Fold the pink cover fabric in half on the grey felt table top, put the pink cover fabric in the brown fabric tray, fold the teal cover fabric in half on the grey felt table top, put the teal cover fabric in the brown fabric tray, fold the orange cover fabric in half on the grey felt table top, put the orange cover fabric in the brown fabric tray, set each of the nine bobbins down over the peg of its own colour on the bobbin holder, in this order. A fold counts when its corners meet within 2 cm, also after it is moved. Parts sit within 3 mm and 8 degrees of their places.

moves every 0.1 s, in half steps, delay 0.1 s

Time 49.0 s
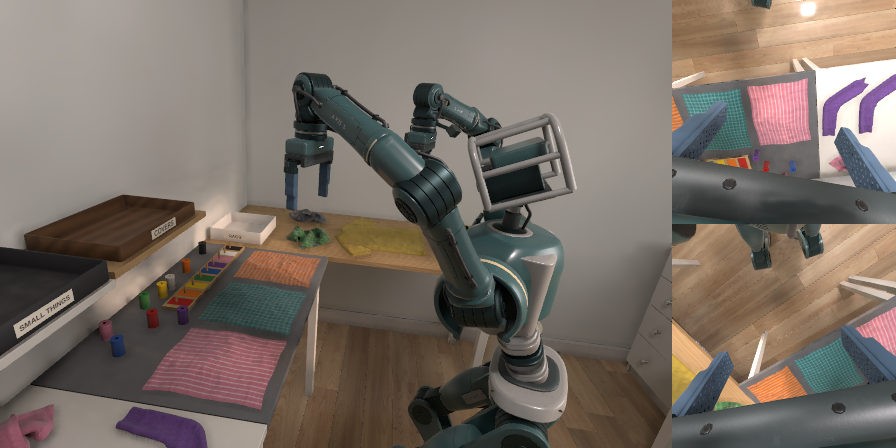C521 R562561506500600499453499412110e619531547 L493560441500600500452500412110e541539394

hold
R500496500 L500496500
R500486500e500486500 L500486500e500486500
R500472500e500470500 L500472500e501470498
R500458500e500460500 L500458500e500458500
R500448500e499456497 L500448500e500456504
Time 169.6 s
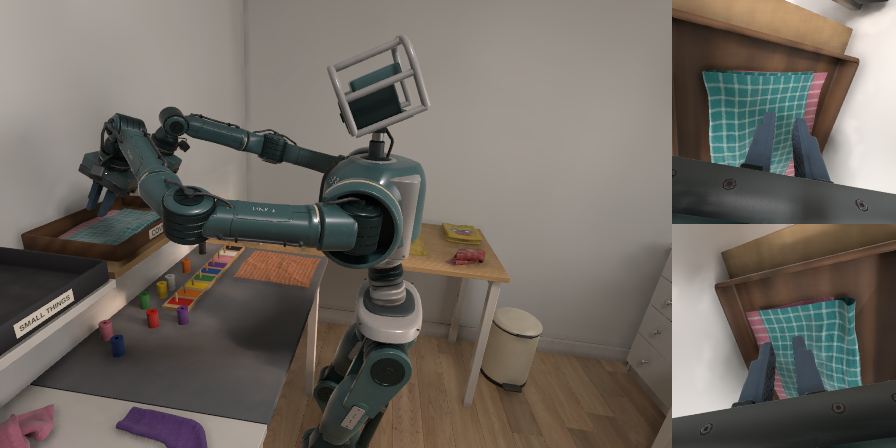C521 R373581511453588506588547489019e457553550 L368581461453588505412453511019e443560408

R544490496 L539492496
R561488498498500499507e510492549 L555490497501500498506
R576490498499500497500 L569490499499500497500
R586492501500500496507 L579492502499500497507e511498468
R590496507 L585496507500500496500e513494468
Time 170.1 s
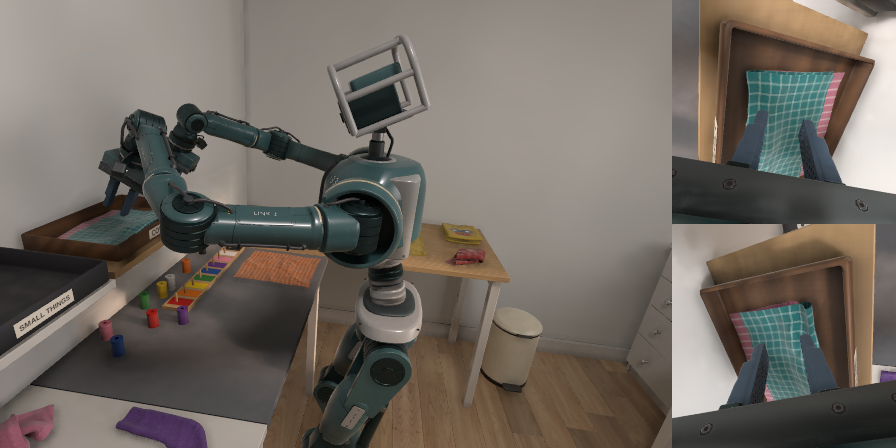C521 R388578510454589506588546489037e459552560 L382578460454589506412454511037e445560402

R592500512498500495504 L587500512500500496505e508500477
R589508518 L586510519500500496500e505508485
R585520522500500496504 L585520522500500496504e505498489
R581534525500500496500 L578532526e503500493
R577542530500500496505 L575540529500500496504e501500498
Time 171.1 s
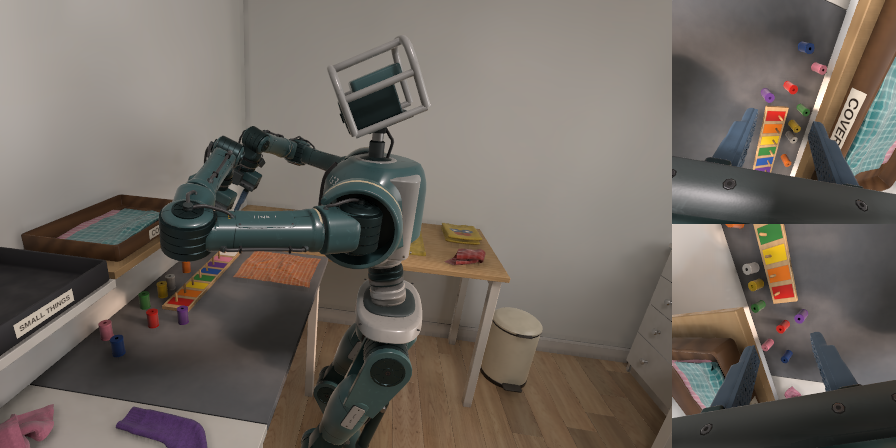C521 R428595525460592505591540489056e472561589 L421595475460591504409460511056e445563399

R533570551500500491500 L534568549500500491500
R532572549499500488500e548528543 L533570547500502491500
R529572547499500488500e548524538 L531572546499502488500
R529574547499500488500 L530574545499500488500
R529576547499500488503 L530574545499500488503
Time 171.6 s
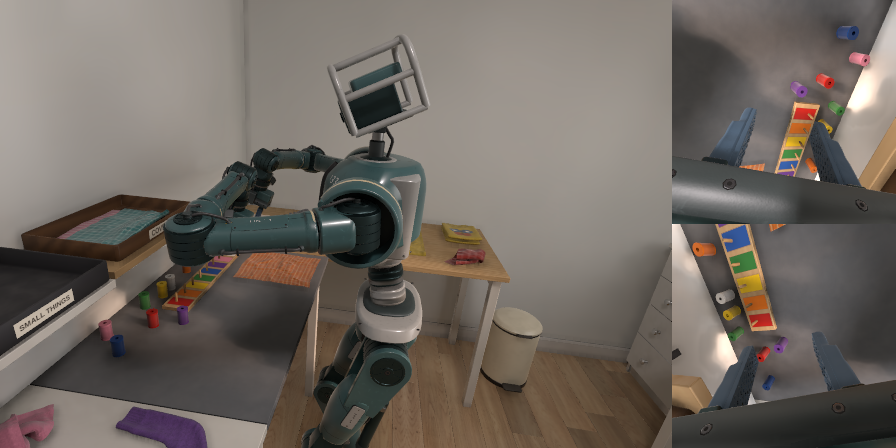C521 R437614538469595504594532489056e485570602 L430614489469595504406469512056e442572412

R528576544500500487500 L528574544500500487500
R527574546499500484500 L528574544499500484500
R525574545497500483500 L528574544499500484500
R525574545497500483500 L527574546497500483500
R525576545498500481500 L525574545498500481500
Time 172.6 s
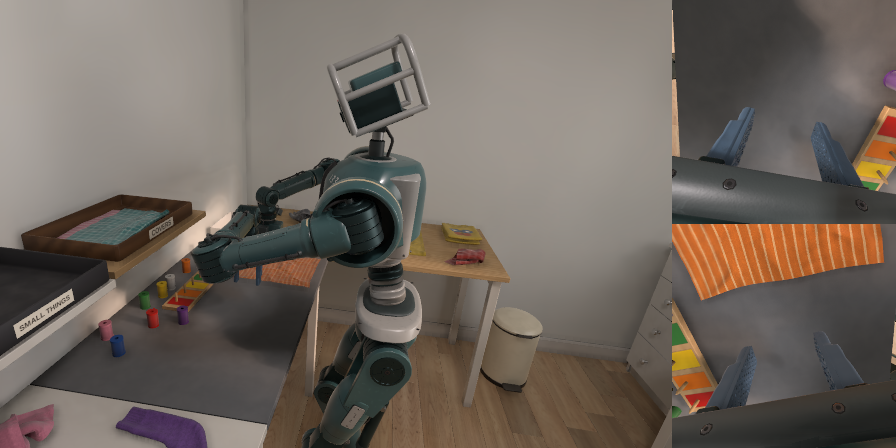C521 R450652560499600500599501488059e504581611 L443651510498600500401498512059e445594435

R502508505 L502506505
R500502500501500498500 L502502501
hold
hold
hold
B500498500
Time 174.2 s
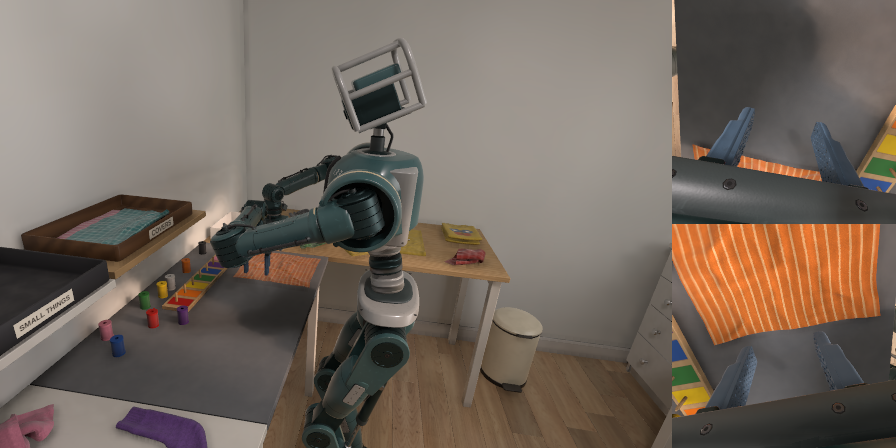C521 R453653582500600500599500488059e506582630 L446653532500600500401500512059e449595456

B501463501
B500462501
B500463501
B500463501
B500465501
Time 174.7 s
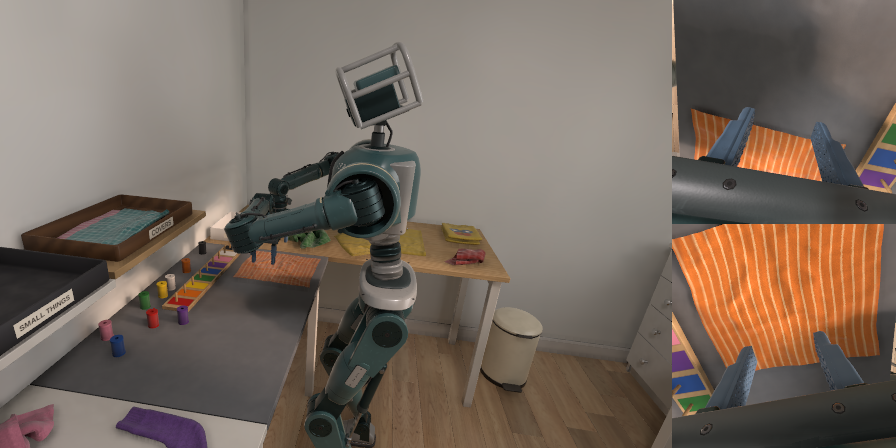C521 R455653602500600500599500489059e508582650 L449653552500600500401500511059e451595475

B500467500
R500500500 B500469500
B500471501
B500475501
B500479500
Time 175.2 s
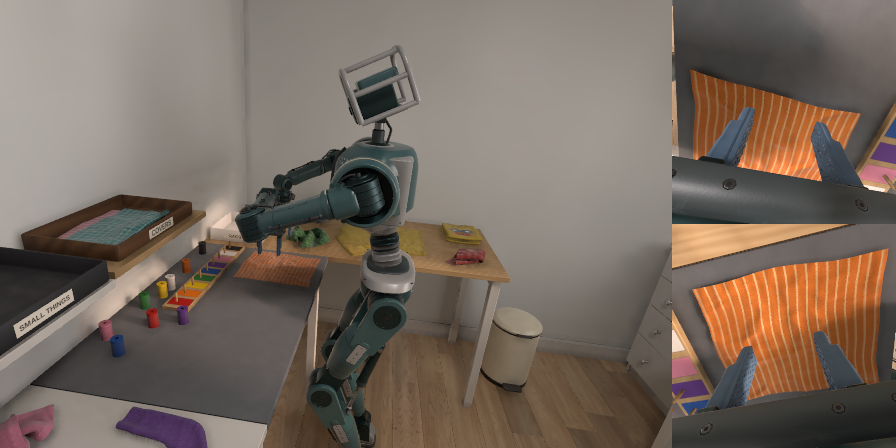C521 R457653618500600500599500489059e509582667 L451653569500600500401500511059e453595493

B500483500
B500487500
B500492500
B500496500
hold
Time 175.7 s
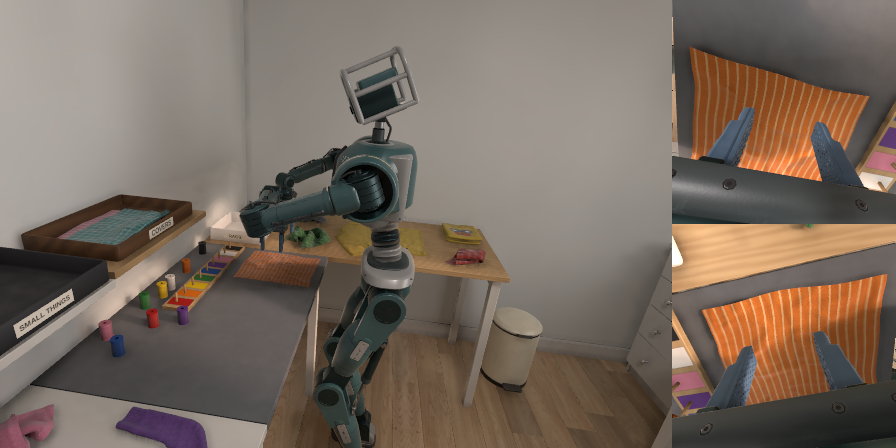C521 R458653626500600500599500489059e510582676 L451653576500600500401500511059e454595501

hold
hold
R502514501 L499508502
R503528504500502500500 L500516504500502500500
R503544504 L500524504
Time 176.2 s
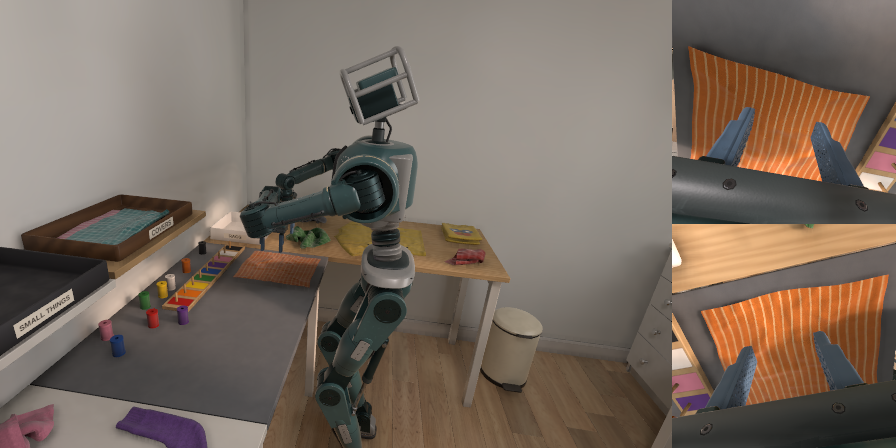C521 R458655626500600500599500489059e510582676 L451654576500600500401500511059e455595502

R502554505500502500500 L499530506500502500500
R503558504500502500500 L499536506
R503558504500502500500 L500538504500504500500
R503558504500502500500 L500538504
R503558504 L499540502
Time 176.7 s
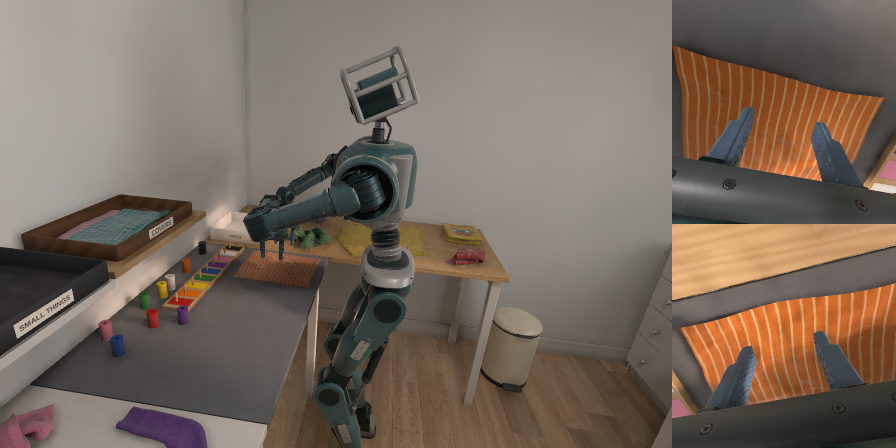C521 R459670627500600500599500487059e510588675 L451663578500600500401500514059e456599504

R502552501499502502500 L499538502502500501500
R500544500 L499530502
R500530500 L500522500
R500520500 L500516500
R500516500 L500512500
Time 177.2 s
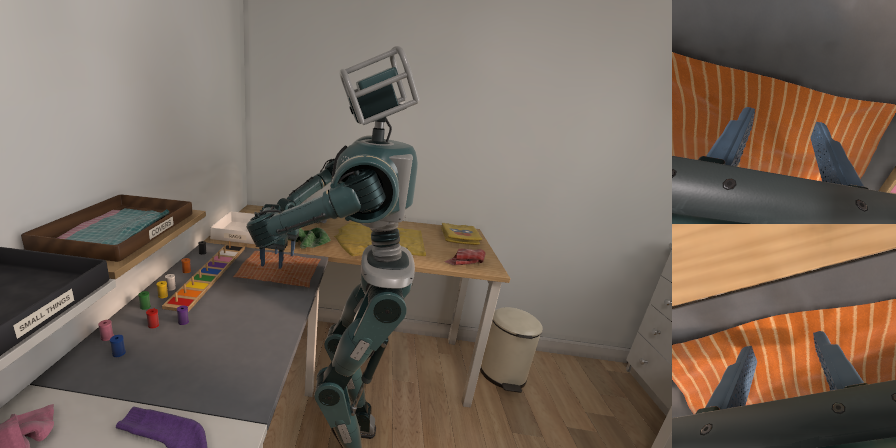C521 R459681627500600500599500486059e509593672 L451671578500600500401500514059e459603504

R500516500 L500512500
R500514500 L502512501
R500512500 L502510501
R500508500 L500506500
hold
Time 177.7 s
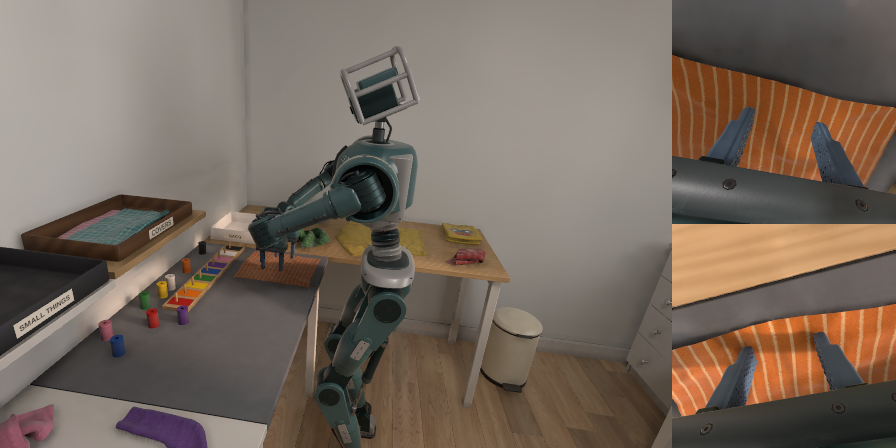C521 R459684627500600500599500486059e508595671 L451674578500600500401500514059e459605505

hold
hold
R500506500499500502493
R500504500499500502487
hold
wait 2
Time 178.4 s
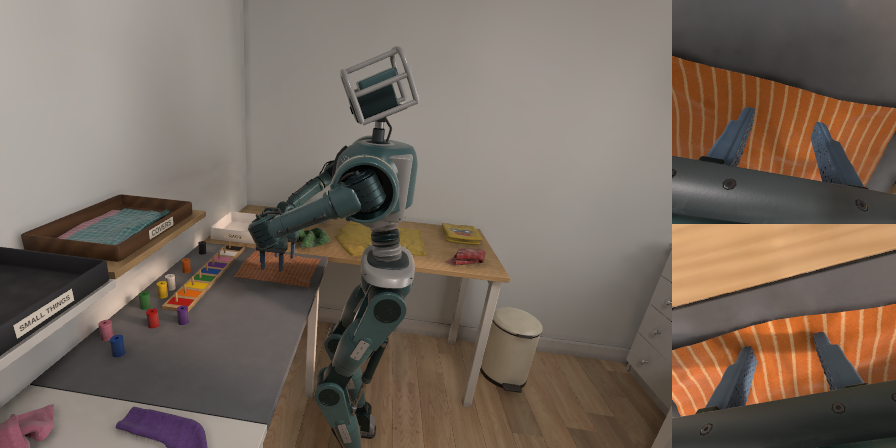C521 R459684627500600500599500486059e508595671 L451674578500600500401500514059e460605505

hold
hold
R496504503499500502492
hold
hold
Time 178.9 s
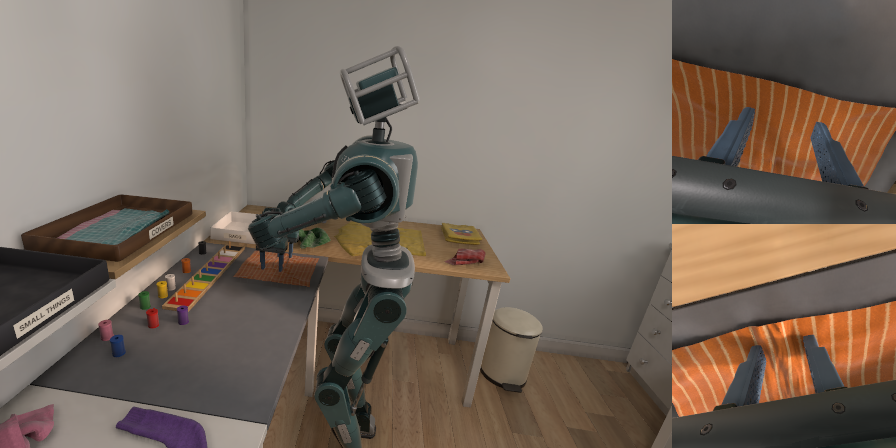C521 R460684627501600499599499486039e509595671 L451674578500600500401500514059e460605505

hold
R496504503501500503494
hold
hold
R497504501502500501494
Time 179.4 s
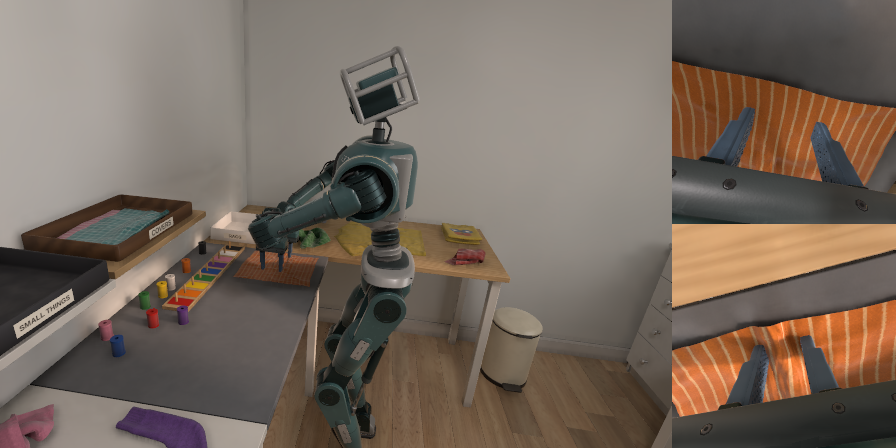C521 R460684627500600500599499486034e509595671 L451674578500600500401500514059e460605505

hold
R496504503499500502500
hold
R496504503499500502494
hold
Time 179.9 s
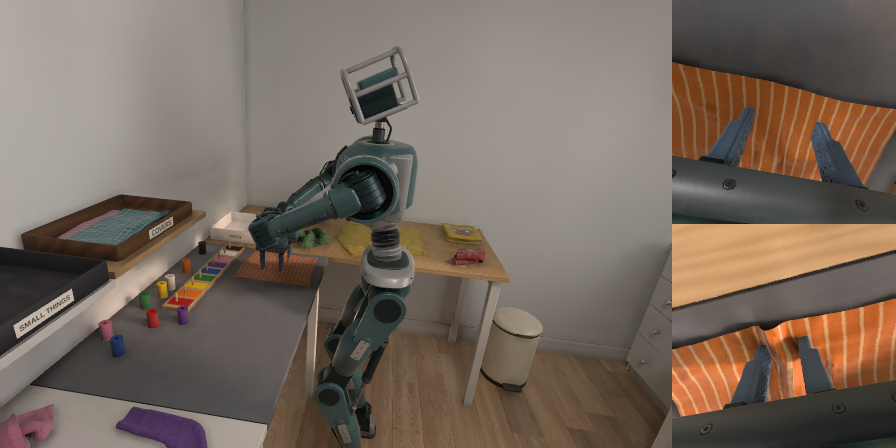C521 R460684627501600500599499486024e509595671 L451674578500600500401500514059e460605505

hold
hold
R499502502502500501493
hold
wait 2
R499502502499500502495
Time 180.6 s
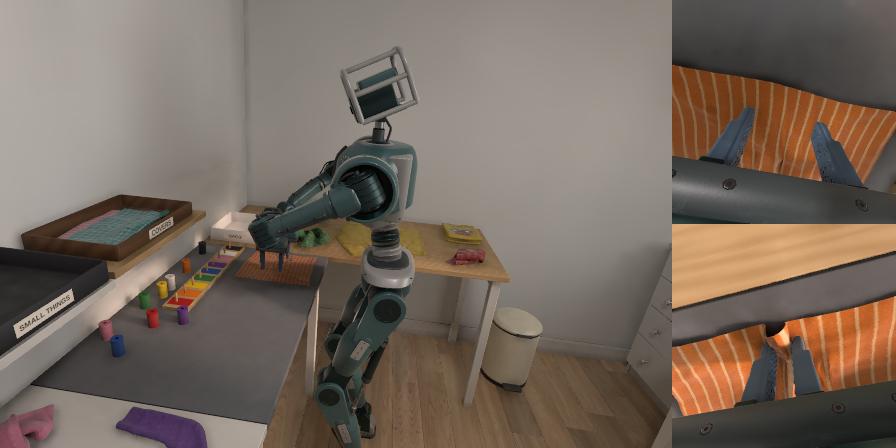C521 R460684628501600500599499486016e508595671 L451674578500600500401500514059e460605505

hold
hold
hold
R499502502500500500496
hold
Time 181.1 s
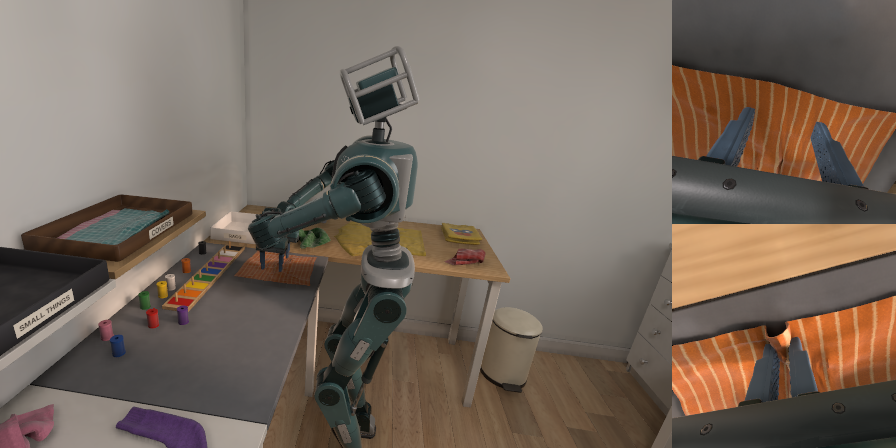C521 R460684628500600500599500486008e509594672 L451674578500600500401500514059e460605505

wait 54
R501504503
hold
hold
R501496503 L499510502
R501490503 L498520504
R499488502500500500495 L498526504
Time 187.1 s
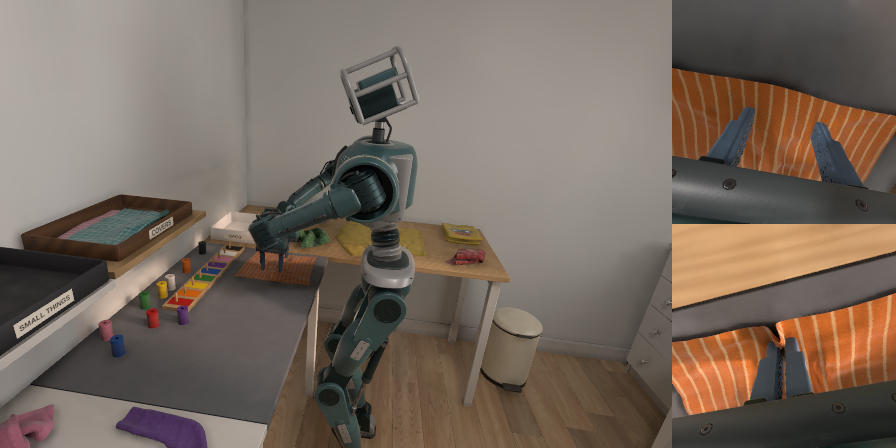C521 R460684628500600500599500486005e509594672 L451676578500600500401500514059e460605505

R498488499 L499526502
R498490499 L500524500
R500492500 L500520500
L499516502
R500498500 L500514500
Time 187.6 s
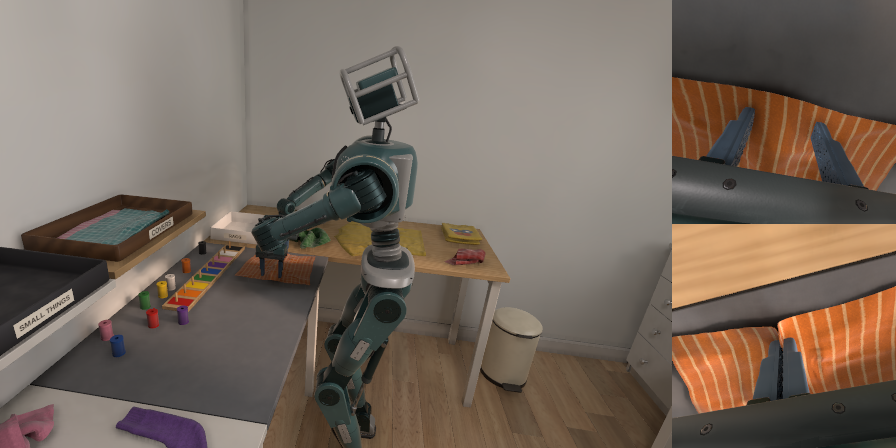C521 R459681628500600500599500486002e509593672 L451682578500600500401500514059e462608507

R498498499 L500514500
L500512500
L500506500
L500506500
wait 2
L500506500500500500494
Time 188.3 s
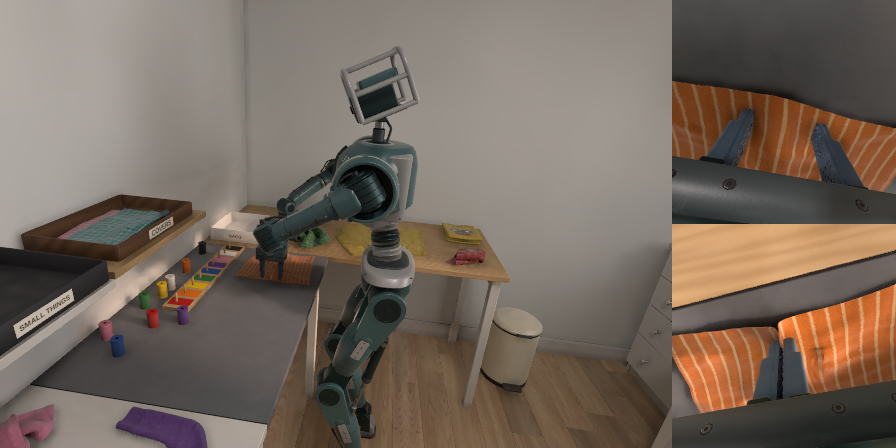C521 R459681628500600500599500486002e509593672 L451684579500600500401500514059e463609507

R500500500
L500504500
hold
L500504500500500500494
hold
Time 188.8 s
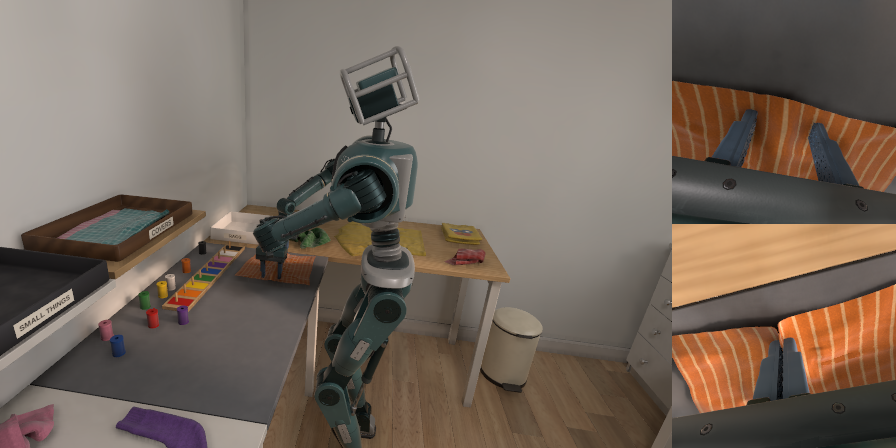C521 R459681628500600500599500486002e509593672 L451684579500600500401500514049e463609508

L501504498
hold
L499504497500500500493
hold
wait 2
L499504497500500500494
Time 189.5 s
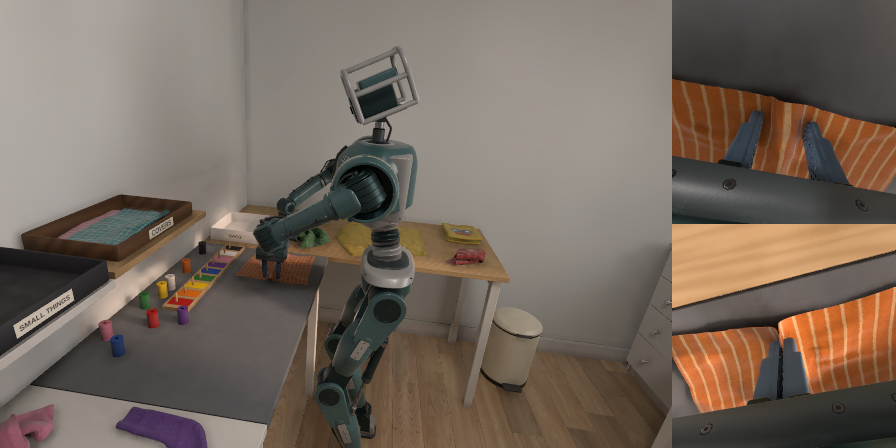C521 R459681628500600500599500486002e509593673 L451684579500600500401500514041e463609507

hold
hold
hold
L499504497500500500493
hold
hold
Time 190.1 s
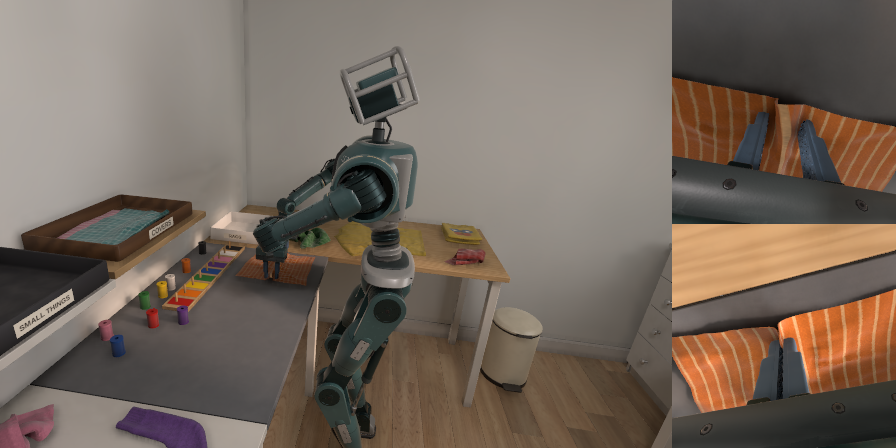C521 R459681628500600500599500486002e509593672 L451684579500600500401500514029e463609507

hold
L499504497500500500494
hold
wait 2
L499504497500500500494
hold
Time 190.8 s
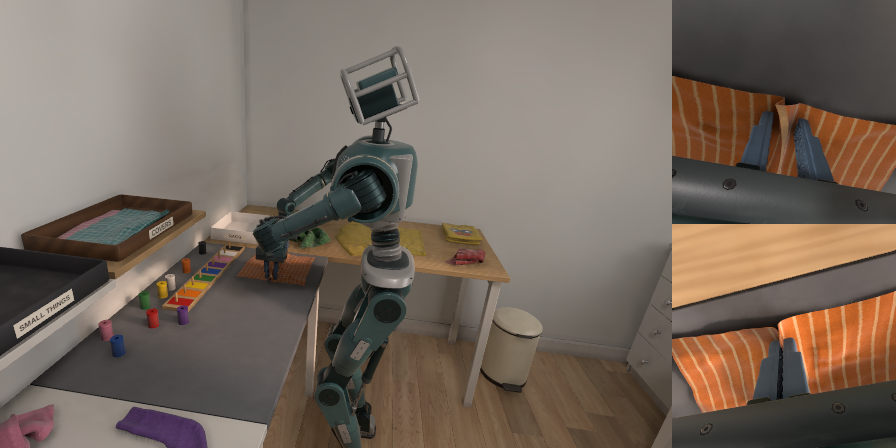C521 R459681628500600500599500486002e509593672 L451684578500600500401500514023e463609507

hold
hold
L499504497498500499493
hold
L501504498500500500500
hold
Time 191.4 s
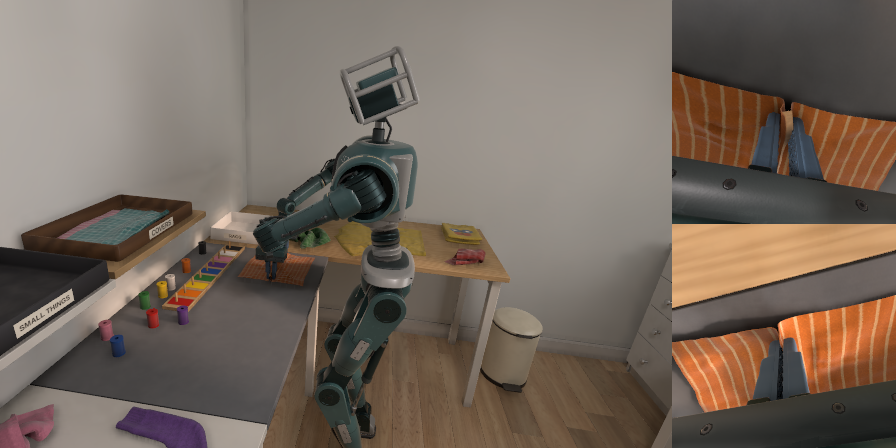C521 R459681628500600500599500486002e509593672 L451684578500600500401500514011e463609507

L501504498500500500497
L499504497500500500497
hold
hold
L499504497500500500495
hold
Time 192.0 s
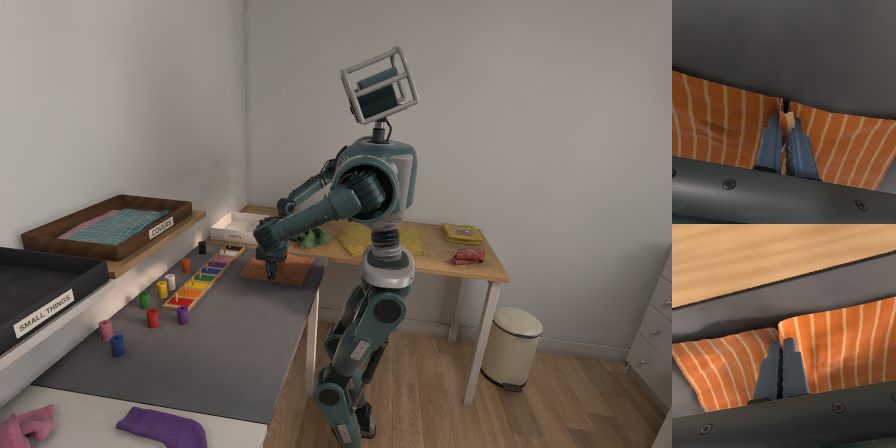C521 R459681628500600500599500486002e509593672 L451684578500600500401500514006e462609507

hold
hold
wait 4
R500492500e496490503 L499490497
R500484500 L499474497e489484495
R500472500 L501458498e485476495
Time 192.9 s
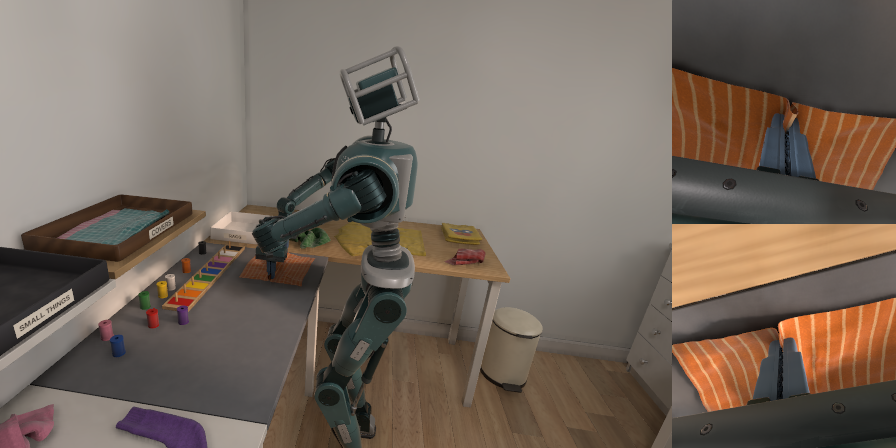C521 R459680628500600500599500486002e509592673 L451682578500600501401500514002e462609506

R500464500 L501450498
R497458501501500503500 L498444499499500502500
R495454497502498505500 L496444498500498504500
R493450497503498508500 L495444497500498509500
R490446498501500512500 L489446495501498512500
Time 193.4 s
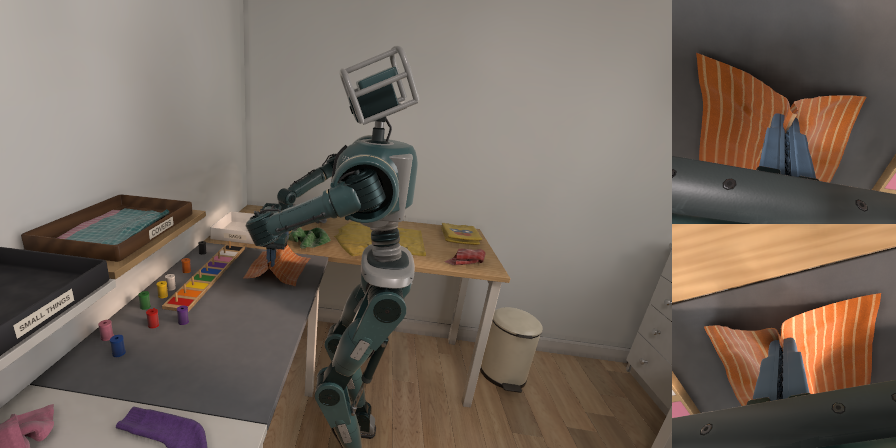C521 R459669627497600501599503487002e511588675 L450668578497600501401497513002e458602504

R488446497501498516500 L487446494501498516500
R486446493502498519500 L486448493502498519500
R479448488504500520500 L481450489502500519500
R475450484503500521500 L475452484502500519500
R468456478501500521500 L468458478503500521500
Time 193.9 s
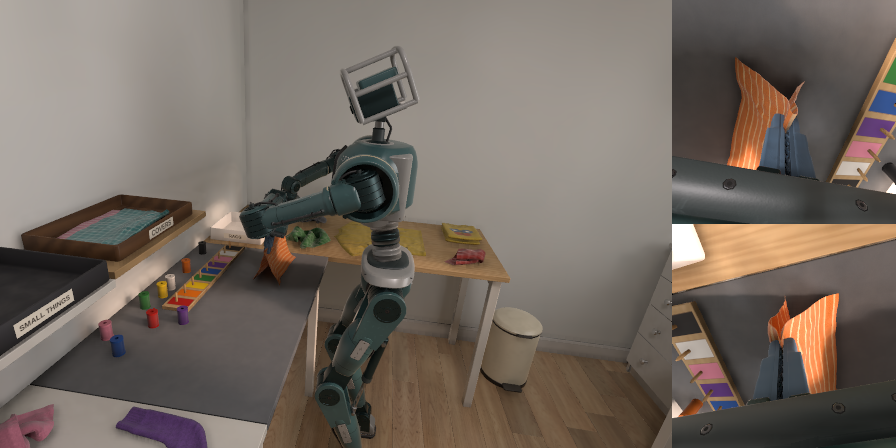C521 R454654625481598503597519488002e514583677 L446654575481598502403481512002e454596500

R463462476502500519500 L464464474501500521500
R458468471502500519500 L460470472502500519500e490474471
R454474471503500521500 L456476472502500519500e490474469
R450482474503500521500 L450484474503500521500
R450490479501500521500 L449490480503500521500
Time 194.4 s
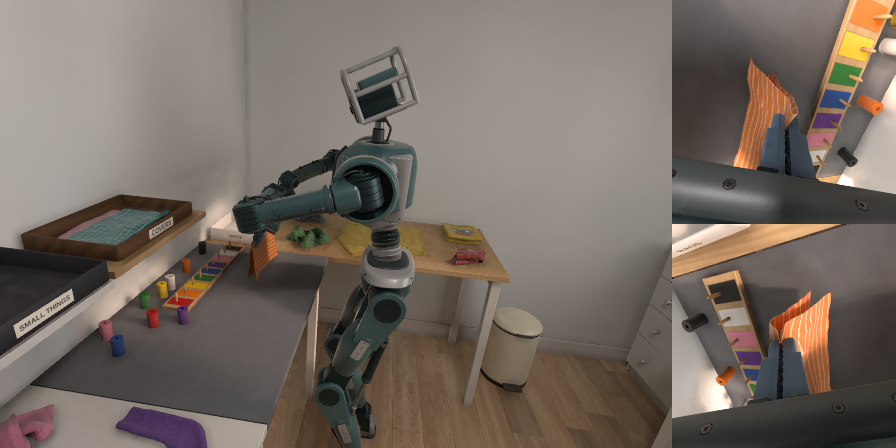C521 R443645618463593505592537489002e509583675 L435645568463593505408463512002e452589492

R458498487501500516500 L459498487501500516500
R472504493502500510500 L472504493500500509500
R493512497 L491512496502500505500
R509522500499500502500 L508520497501500503500
R519528498499500502500e509504504 L521526499
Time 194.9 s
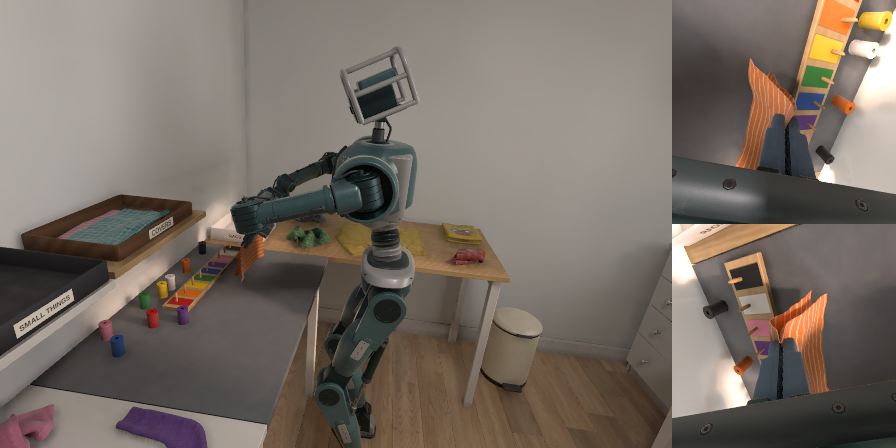C521 R436646616454589506588547489002e504586672 L428646566453588506412453511002e451588488

R525528499 L525528499
R528524498 L529526496
R531524495501500498500 L533524496501500498500
R533524496 L533522496499500497500
R533522496499500497500 L533522496499500497500
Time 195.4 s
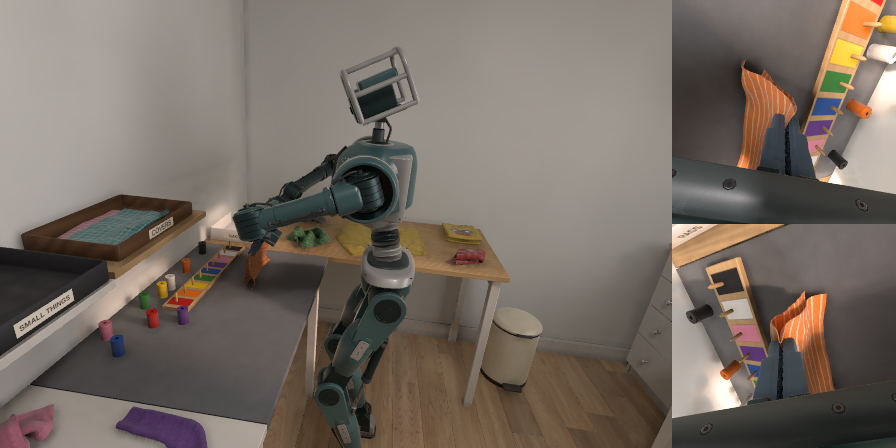C521 R443653615454589506588547489002e507588673 L435653565454589506412453511002e453593488

R533524496498500495500 L533524496500500496500
R530526497500500496500 L531526495500500496500
R530528497500500496500 L530526497498500495500
R529528496499500493500 L529528498499500493500
R528528498499500493500 L528528498499500493500
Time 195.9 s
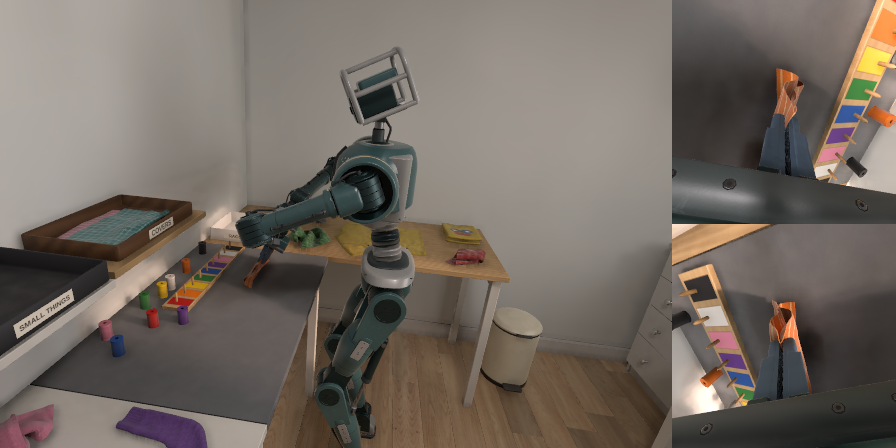C521 R452660614457590505590543489002e510591674 L444660564458590505410457511002e455597488

R529530496499500493500 L529530496499500493500
R529530496500500491500 L529528496500500491500e506510501
R529530496498500490500 L529528496498500490500
R529530496499500488500 L529530496499500488500
R530530497499500488500 L530530497500500487500
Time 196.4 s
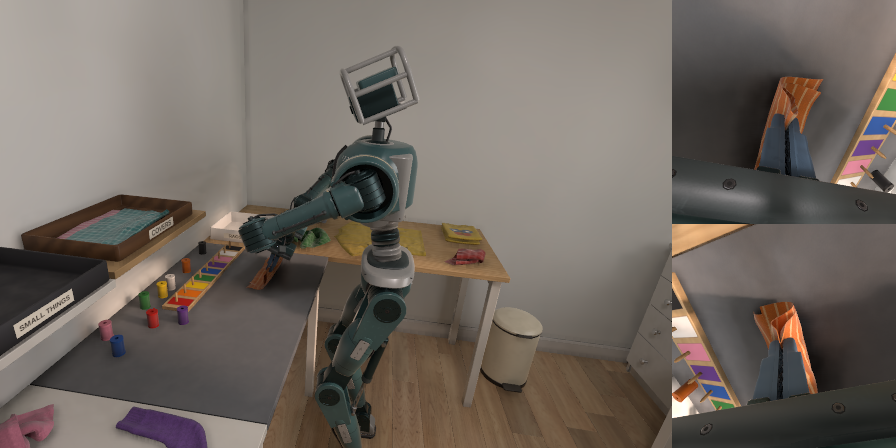C521 R459668613465594504593535488002e511593673 L452668563465594504407465512002e457601489

R530528497498500486500 L531528495498500486500
R532530498498500481500 L531528495497500483500
R530530497497500479500 L532530498499500479500
R531532495498500477500 L530530497498500477500
R531530495497500474500 L530530497496500476500
